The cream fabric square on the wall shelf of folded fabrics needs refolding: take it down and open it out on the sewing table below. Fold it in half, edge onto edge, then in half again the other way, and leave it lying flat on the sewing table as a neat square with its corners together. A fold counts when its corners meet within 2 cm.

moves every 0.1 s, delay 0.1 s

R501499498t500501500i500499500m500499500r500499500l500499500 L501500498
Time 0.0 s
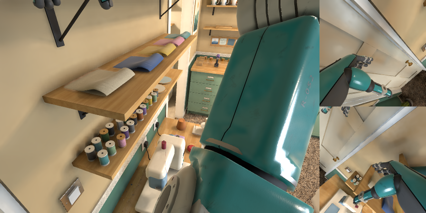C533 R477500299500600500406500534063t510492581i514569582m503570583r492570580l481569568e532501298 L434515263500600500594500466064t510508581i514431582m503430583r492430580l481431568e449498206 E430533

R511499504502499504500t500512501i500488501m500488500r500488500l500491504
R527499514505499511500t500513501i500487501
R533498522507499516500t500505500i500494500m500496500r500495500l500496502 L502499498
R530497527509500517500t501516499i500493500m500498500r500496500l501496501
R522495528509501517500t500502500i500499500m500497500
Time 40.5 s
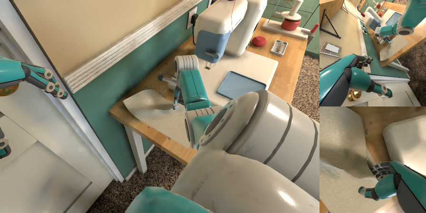C552 R513617342479579442527561574037t510507582i514554582m502554583r491555580l482556573e523577296 L465538276500600500466500406064t510508581i514431582m503430583r492430580l481431568e428531227 E445552

hold
hold
R499499497t500506500i500495500m500495500r500495500l500497500
hold
Ri500495500m500495500r500495500l500497499
Rt500504500i500496500m500495500r500495500l500497499
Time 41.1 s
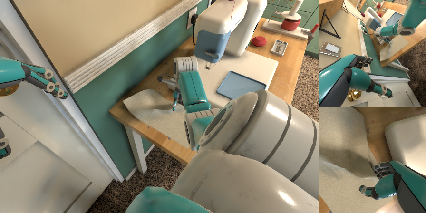C552 R512617342479579442527562574029t510511582i514551582m502551583r491551580l482554573e523578295 L465538276500600500466500406064t510508581i514431582m503430583r492430580l481431568e428531227 E445552

Rt500504500i500496500m500495500r500495500l500496500
Ri500496500m500495500r500495500l500494500
Rt500504500i500496500m500495500r500495500l500494500
Rt500504500i500496500m500495500r500495500l500495500
R500499498t499504500i500496500m500495500r500495500l500495500
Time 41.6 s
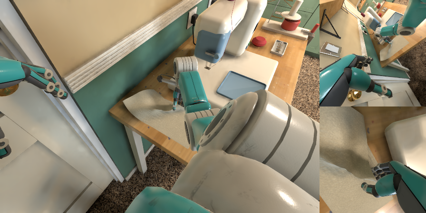C552 R512617342479579442527561574017t510516582i514544582m502543583r491544580l482546572e523578295 L465538276500600500466500406064t510508581i514431582m503430583r492430580l481431568e428531227 E445552

Rt499504500i500496500m500495500r500495500l500495500
Rt500504500i500496500m500495500r500495500l500495500
Rt500504500i500496500m500495500r500495500l500495500
Rt500505500i500496500m500495500r500495500l500495500
Rt500505500i500495500m500494500r500495500l501495500
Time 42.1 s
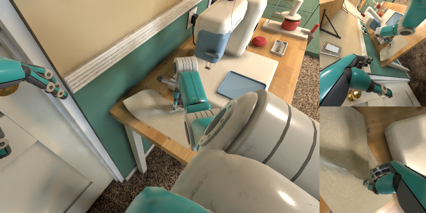C552 R512617341479579442527561574005t510522582i514538583m502535583r491536580l481539572e523578295 L465538276500600500466500406064t510508581i514431582m503430583r492430580l481431568e428531227 E445552

Rt500505500i500495500m500494500r500494500l501495500
Rt500506499i500495499l501495500
Rt500509499i500494498
Rt501509498i500497499m501496498
Rt501511496i499496498m501495497
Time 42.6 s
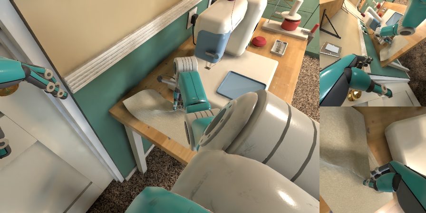C552 R512617341479579442527561574000t509523584i514534583m502531585r491530581l482531572e523578295 L465538276500600500466500406064t510508581i514431582m503430583r492430580l481431568e428531227 E445552

Rt501513496i499494498l500499500
hold
hold
hold
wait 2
R497497495507502497500
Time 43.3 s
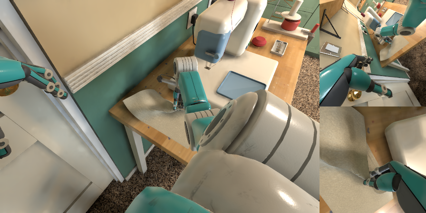C552 R512617341479579442527561574000t509524584i515534583m501531584r491529581l482530572e523578295 L465538276500600500466500406064t510508581i514431582m503430583r492430580l481431568e428531227 E445552

R493496493514503494500
R492496491517503493500
R492496491517503493500
R492496491517503493500
R492497491517503493500
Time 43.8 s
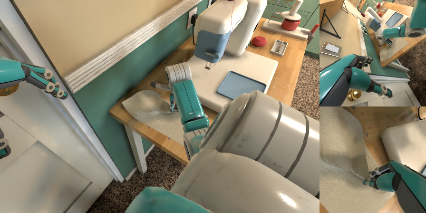C552 R509616339485591462535541584000t509523584i515534583m501531584r491529581l482530572e523583286 L465538276500600500466500406064t510508581i514431582m503430583r492430580l481431568e428531227 E445552

R492497491517503493500e502506480
R491497490517503493500e506504484
R490497488517503493500e510503487
R490498487516503492500e511501490
R490499487516503491500e508500493
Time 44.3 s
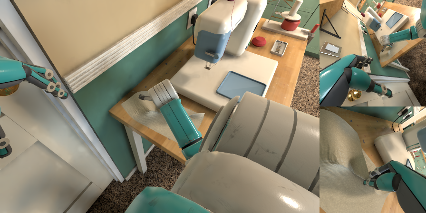C552 R505615336497600493544508590000t510523584i515534583m501531584r491529581l482530572e525587276 L465538277500600500466500406064t510508581i514431582m503430583r492430580l481431568e428531228 E445552

R489500486516503491500e505500494
R489500486516503492500e502501496
R490499487516503492500e500501499
R490499487516502492500e498500500
R490500486516502491500e493501499
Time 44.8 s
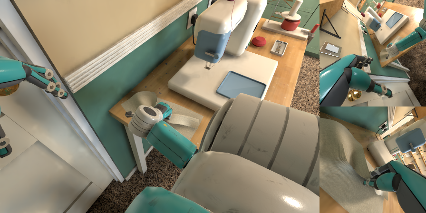C552 R499615330513597522547475585000t510523584i515533583m502531584r491529581l482530572e528587273 L465538277500600500466500406064t510508581i514431582m503430583r492430580l481431568e428531228 E445552

R489501485516502491500e490501499
R488501484516502491500e488501501
R489501484516501491500e486501500
R490501485515501491500e484502497
R493500490510501494500
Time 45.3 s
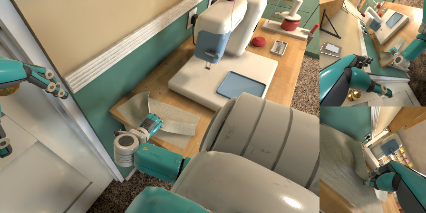C552 R494616324527585545543447573000t510523584i515533583m502530584r491529580l482530572e524587272 L465538277500600500466500406064t510508581i514431582m503430583r492430580l481431568e428531228 E445552

hold
hold
hold
hold
hold
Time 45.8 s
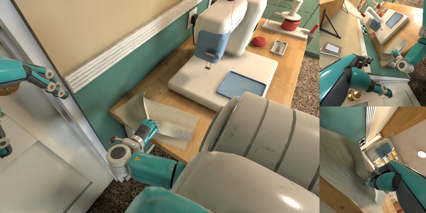C552 R492616321533577555540436566000t510523584i515533583m502530584r491529580l482530572e521588271 L465538277500600500466500406064t510508581i514431582m503430583r492430580l481431568e428531228 E445552

hold
hold
R501498500499500501500
R503492503495500503500
R504485506492500505500i499495498
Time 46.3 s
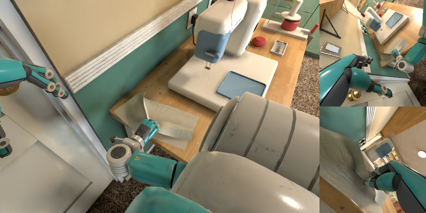C552 R492615321533577554540437566000t510523584i515533583m502530584r491529580l482530572e522588271 L465538277500600500466500406064t510508581i514431582m503430583r492430580l481431568e428531228 E445552

R505482507490501507500
R505481507489501507500
R504480507489500507500
R504480507489500507500
R504480506489501507500
